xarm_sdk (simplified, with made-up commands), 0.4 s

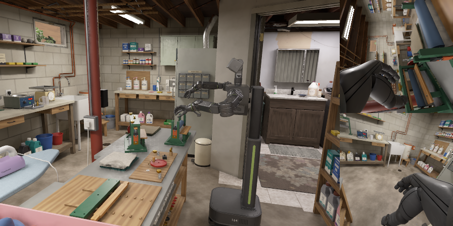R 575 -504 311, 36 30 -88, 74 -67 7, 64, tips 13 1 104, 18 77 106, 3 78 106, -10 78 102, -23 77 91. L 501 278 273, 71 37 -60, -59 78 -22, 37, tips 13 -14 104, 18 -65 106, 4 -64 105, -11 -65 102, -23 -67 92. Base. Camera 112 2060 667, 24 -95 -20, -97 -25 2
right.set_servo_cartesian([574.6, -504.2, 311.4, 175.6, -27.7, 49.9])
right.set_gripper_position(677)
right.move_thumb(12.5, 0.7, 104.3)
right.move_index(18.1, 76.8, 105.9)
right.move_middle(3.4, 78.1, 105.6)
right.move_ring(-10.3, 78.0, 102.0)
right.move_little(-22.6, 76.6, 91.1)
left.set_servo_cartesian([501.0, 278.3, 272.6, -160.2, 50.1, -127.4])
left.set_gripper_position(393)
left.move_thumb(12.9, -14.4, 104.5)
left.move_index(18.1, -64.5, 105.6)
left.move_middle(3.5, -64.0, 105.0)
left.move_ring(-10.6, -64.5, 102.3)
left.move_little(-23.4, -66.6, 91.8)
base.move(0.0, 0.0, 0.0)

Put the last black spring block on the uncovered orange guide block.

right.set_servo_cartesian([574.5, -504.2, 311.4, 175.6, -27.6, 49.9])
right.set_gripper_position(673)
right.move_thumb(12.5, 0.8, 104.3)
right.move_index(18.1, 77.0, 105.9)
right.move_middle(3.3, 77.9, 105.6)
right.move_ring(-10.3, 78.0, 101.9)
right.move_little(-23.3, 79.6, 89.7)
left.set_servo_cartesian([502.6, 368.9, 226.5, -164.9, 38.7, -104.4])
left.set_gripper_position(395)
left.move_thumb(12.6, -14.1, 104.5)
left.move_index(18.2, -64.9, 104.9)
left.move_ring(-10.6, -64.7, 102.3)
left.move_little(-23.5, -66.6, 91.8)
base.move(0.0, -0.1, 0.0)
